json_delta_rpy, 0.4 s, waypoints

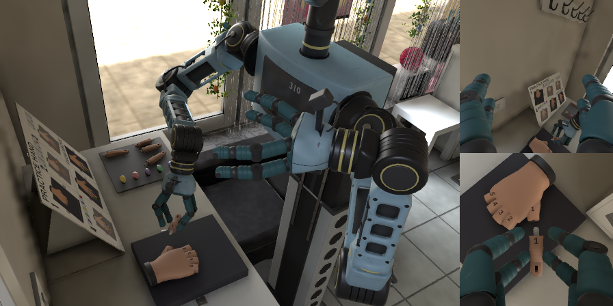R 403 -31 988, 35 34 -87, 70 -71 0, 29, tips 19 -22 131, 19 22 131, -19 16 131, -19 -16 131. L 411 231 1451, 61 -79 -10, -78 -62 11, 112, tips 19 66 131, 19 -66 131, -19 -66 131, -19 66 131. Base. Camera 695 618 1804, -44 -63 -63, -85 53 6

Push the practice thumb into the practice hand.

{"right": {"position": {"x": 2.4, "y": 8.2, "z": -29.9}, "rotation": {"roll": 0.4, "pitch": 0.1, "yaw": 1.6}, "thumb": {"thumb_x": 0.0, "thumb_y": -0.6, "thumb_z": -0.1}, "index": {"index_x": 0.0, "index_y": -0.2, "index_z": -0.1}, "middle": {"middle_x": 0.0, "middle_y": -7.6, "middle_z": -2.9}, "ring": {"ring_x": 0.0, "ring_y": 8.4, "ring_z": -3.0}}, "left": {"position": {"x": -0.3, "y": -0.4, "z": 0.1}, "rotation": {"roll": 0.0, "pitch": -0.1, "yaw": 0.0}}, "base": {"forward": 0.1, "left": -0.1, "turn_left": 0.0}}
